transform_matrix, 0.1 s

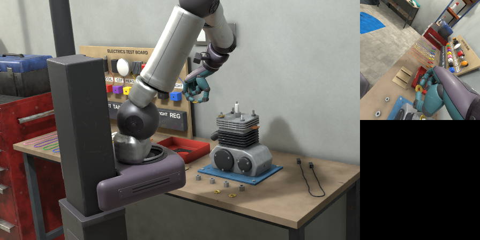R 385 207 1058, 0 1 -100, -29 96 1, 8, tips 18 30 107, 18 62 108, 7 44 65, -10 42 58, -22 41 52. Base. Camera -523 -1169 1451, 50 82 -26, 84 -54 -7
matrix: -0.957 -0.289 -0.002 0.385 -0.289 0.957 0.007 0.207 0.000 0.007 -1.000 1.058; gripper: 0.008; thumb: 0.018 0.030 0.107; index: 0.018 0.062 0.108; middle: 0.007 0.044 0.065; ring: -0.010 0.042 0.058; little: -0.022 0.041 0.052
base: 0.000 0.000 0.000

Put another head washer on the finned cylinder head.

matrix: -0.935 -0.355 0.002 0.475 -0.355 0.935 0.000 0.207 -0.002 -0.001 -1.000 1.057; gripper: 0.000; thumb: 0.018 0.032 0.105; index: 0.018 0.057 0.105; little: -0.021 0.041 0.052
